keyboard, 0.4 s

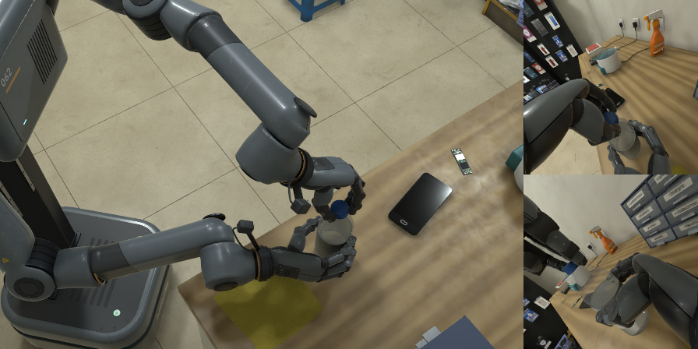R 142 1032 532, 63 20 75, 77 0 -64, 57, tips 16 9 124, 27 82 125, 6 83 124, -16 83 121. L 144 942 531, 18 97 -18, -86 7 -50, 23, tips 17 -30 123, 25 -67 124, 6 -72 124, -13 -40 59. Camera 1121, 1 84 54, 100 -1 0

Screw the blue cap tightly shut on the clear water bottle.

R> x15 index 0 0 1 L> w1 x15 thumb 1 -8 -5 index 0 4 -2 middle 0 4 -2 ring 0 -2 -1
